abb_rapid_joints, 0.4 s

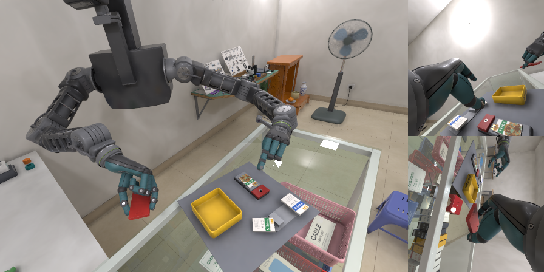R joints 68 9 -66 76 53 -45 -53, 668 137 94, 76 10 -64, -13 99 0, 28, tips 15 17 124, 16 75 125, 6 45 62, -10 43 56. L joints -5 66 10 90 143 -36 -62, 580 464 108, 56 -53 -64, -67 17 -72, 34, tips 17 -16 123, 15 -85 128, 6 -44 75, -10 -40 66. Torso joints 338. Base. Camera 984 317 475, -85 -1 -53, 5 99 -10
T_ROB_R: MoveAbsJ [67.7,8.5,-65.5,76.4,53.5,-45.0,-52.7], vmax, fine, tool0;
T_ROB_R: g_MoveTo 27.6;
T_ROB_R: Set_thumb [15.2,17.4,124.5];
T_ROB_R: Set_index [15.6,74.9,125.3];
T_ROB_R: Set_middle [6.2,45.1,62.5];
T_ROB_R: Set_ring [-9.9,43.0,55.5];
T_ROB_L: MoveAbsJ [-4.9,65.7,9.6,90.3,142.7,-36.2,-62.2], vmax, fine, tool0;
T_ROB_L: g_MoveTo 33.9;
T_ROB_L: Set_thumb [16.6,-15.5,122.9];
T_ROB_L: Set_index [14.8,-85.4,128.4];
T_ROB_L: Set_middle [6.1,-43.6,74.5];
T_ROB_L: Set_ring [-9.9,-40.0,66.0];
Set_torso [337.8];
Set_base [0.0,0.0,0.0];

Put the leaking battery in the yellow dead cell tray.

T_ROB_R: g_MoveTo 12.6;
T_ROB_R: Set_thumb [16.7,33.4,122.0];
T_ROB_R: Set_index [16.8,58.1,122.2];
T_ROB_R: Set_middle [6.2,45.1,62.4];
T_ROB_R: Set_ring [-9.9,42.4,55.9];
T_ROB_L: g_MoveTo 70.6;
T_ROB_L: Set_thumb [15.0,11.7,123.6];
T_ROB_L: Set_index [15.2,-105.8,124.1];
T_ROB_L: Set_middle [6.2,-43.2,74.7];
T_ROB_L: Set_ring [-9.9,-40.0,65.9];
Set_base [0.2,0.1,0.0];
